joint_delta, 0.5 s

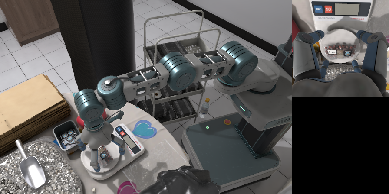R joints -3 -6 70 29 -1 80 -56, 769 97 69, 1 0 -100, 40 92 1, 127, tips 0 -73 157, 73 0 157, 0 73 157, -73 0 157. Torso joints 515. Camera 726 522 824, -19 -62 -76, -96 29 -1

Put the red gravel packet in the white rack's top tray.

R500499513503503482498486t500508500i492500500m500492500r508500500
